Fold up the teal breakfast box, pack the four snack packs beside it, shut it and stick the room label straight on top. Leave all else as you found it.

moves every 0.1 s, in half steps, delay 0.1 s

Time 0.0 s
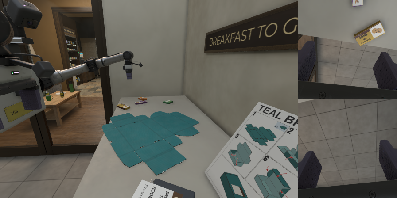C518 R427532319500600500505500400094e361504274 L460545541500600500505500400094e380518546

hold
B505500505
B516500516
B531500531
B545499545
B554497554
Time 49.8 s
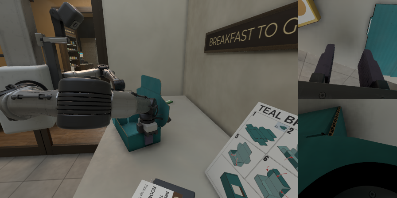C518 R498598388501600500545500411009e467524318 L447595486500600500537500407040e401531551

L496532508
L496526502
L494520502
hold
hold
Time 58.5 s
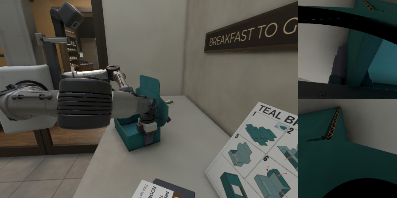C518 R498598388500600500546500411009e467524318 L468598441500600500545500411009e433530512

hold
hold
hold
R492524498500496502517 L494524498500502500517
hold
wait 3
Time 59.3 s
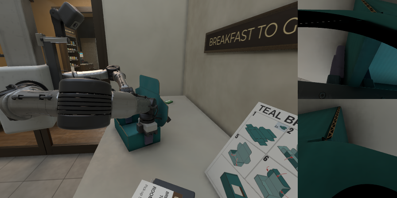C518 R498598388500600500546500411014e467524317 L468598441500600500545500411017e433530512

hold
hold
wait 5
R494526496 L492526500
R494530496e506502510 L492530500
R492534498e506506508 L492534500
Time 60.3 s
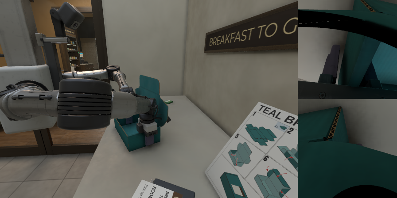C518 R498598388501600500546500411026e467524317 L468598441501600500545500411026e433531513

R492538498 L492538500
R492540496 L492540500
hold
R492540496
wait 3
R492518496 L492516500502500504539
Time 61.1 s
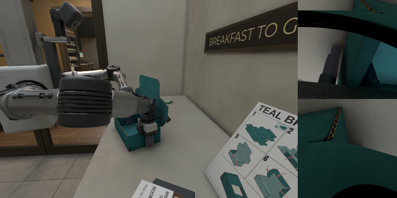C518 R498598388501600501547500412026e467524318 L468598441501600499545499411026e433531513

R492490496 L492490500
R486450496500500502500 L492450502
R484410494500502500500e480462480 L492410502
R488396486500502500500e473454471 L492396508
R486402474500502500500e469462467 L484404516500502500500
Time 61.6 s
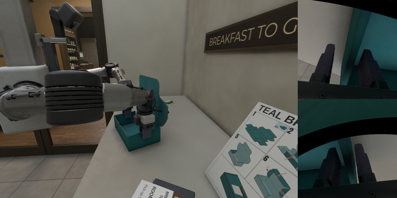C518 R495585387500600500546500411026e465520315 L466585442500600500545500411045e432525514

R471430449500504500500 L469436537500512500500
R455456427500506500500 L457468559500524500500
R448474415500508502500 L453490573500532502500e453494571
R446480411500508502500 L454498581500536502500e447498573
R446482411498506500500 L458502583500538500500
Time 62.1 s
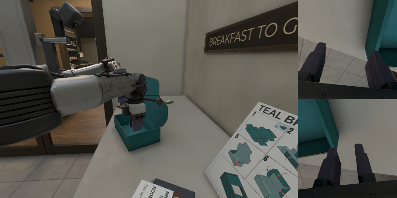C518 R485570370500600501541501409026e451518299 L456572456500600500528500404065e423516527

R446482411498506500500 L458504583500538500500
R444484411500508502500 L460506585502536502500
R444484411500508502500 L464510585502536502500
R446482411498508502500 L468512585500536500500
R450482417498506500500 L472514587500536500500e425514555
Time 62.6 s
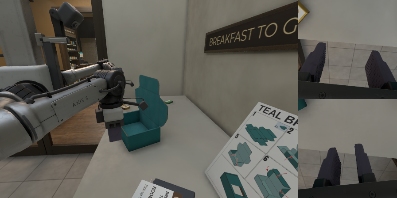C518 R470564346500600501535501406026e428532280 L446573479500600500493500400065e405520546

R467492449498504500500 L474516588502536500500
R488500482 L476518588502536500500
L480518590500536500500
L480518590500536502500
L478520588502536502500
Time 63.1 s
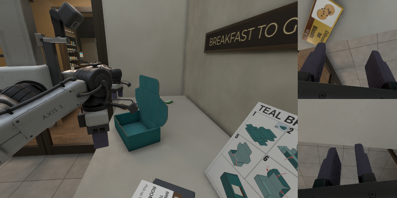C518 R465562337500600500533500406026e418542275 L440577503500600500460500408065e384525560

L476520588502536500500
L476520588500536500500e424514523
R500500500 L478518582500534500500e436512515
L489510552500520500500e462504507
Le488500502
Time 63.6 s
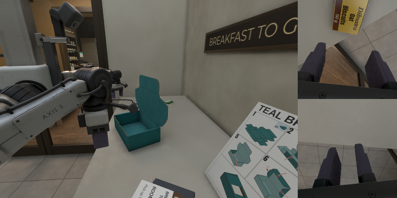C518 R465562337500600500533500406026e418542275 L434582526500600500433500426065e365530566

hold
L500500498
hold
hold
L502502498
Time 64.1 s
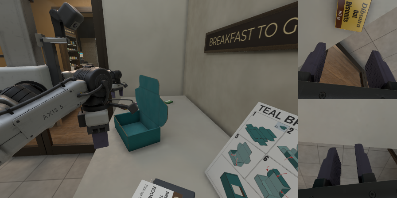C518 R465562337500600500533500406026e418542275 L434582526500600500432500426065e363530567

R502500500 L504502496
L504500498
hold
hold
hold
L526522474500502500516
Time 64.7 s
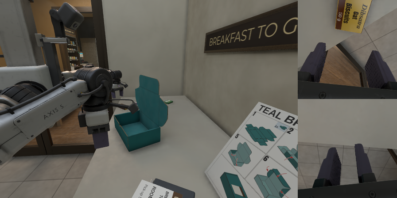C518 R465562337500600500533500406026e418542275 L434582526500600500432500426065e364530567

L553544451
L561560447
L549566457500498498500
L524556476
R498502502 L504540494
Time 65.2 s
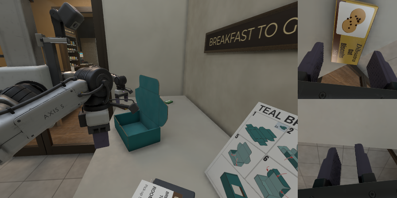C518 R465562337500600499533499406026e418542275 L446594516500600500432500427076e380534563

L498526500500500500500
L500518500
hold
hold
L500500502
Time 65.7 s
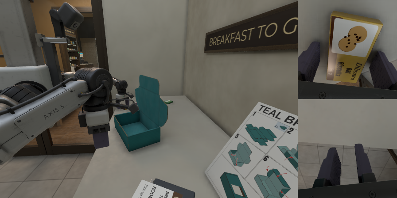C518 R465562337500600500533500406026e418542275 L446601515500600500432500426081e382537562

hold
hold
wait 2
L502500498
hold
hold
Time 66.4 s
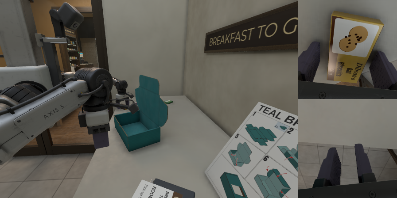C518 R465562337500600500533500406026e418542275 L446601515500600500432500426081e382537562

hold
L500500502500500500460
L500500502500500500460
L500500500500500500460
hold
